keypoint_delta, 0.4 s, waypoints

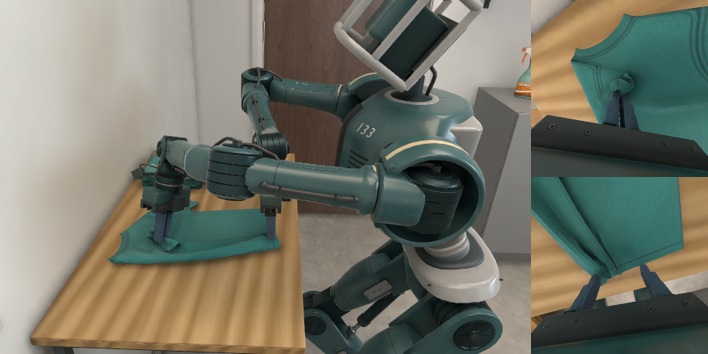R 21 570 861, 2 100 10, 4 -10 99, 70. L -239 586 827, -18 95 -25, 55 31 78, 4. Base. Camera 1373, 1 46 89, 100 -1 0

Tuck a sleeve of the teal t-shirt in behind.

R496498499508494515489506462 L500500500502502504498499497
